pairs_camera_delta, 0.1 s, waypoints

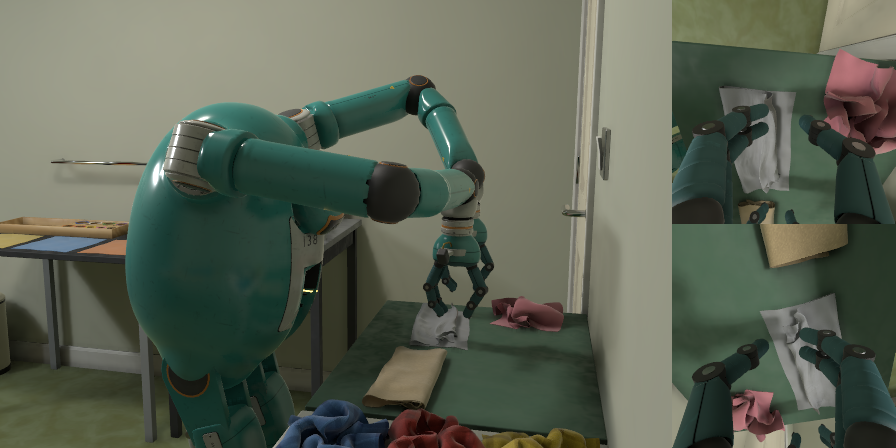R 227 162 1425, 0 99 17, -90 -8 44, 33, tips 0 -26 145, 12 25 147, -12 25 147. L 279 130 1612, 1 98 17, 97 3 -24, 33, tips 0 26 146, 12 -25 146, -12 -25 146. Base. Camera 1299, -1 -98 -17

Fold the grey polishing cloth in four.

R: position x=-19 y=+1 z=+4 rotation rx=+0.0 ry=-1.2 rz=-0.2 grip=-12 thumb thumb_x=+0 thumb_y=+7 thumb_z=+0 index index_x=+0 index_y=-7 index_z=+0 middle middle_x=+0 middle_y=-7 middle_z=+0 | L: position x=-23 y=+1 z=+6 rotation rx=+0.1 ry=-0.5 rz=+0.1 grip=-12 thumb thumb_x=+0 thumb_y=-7 thumb_z=+0 index index_x=+0 index_y=+6 index_z=+0 middle middle_x=+0 middle_y=+7 middle_z=+0
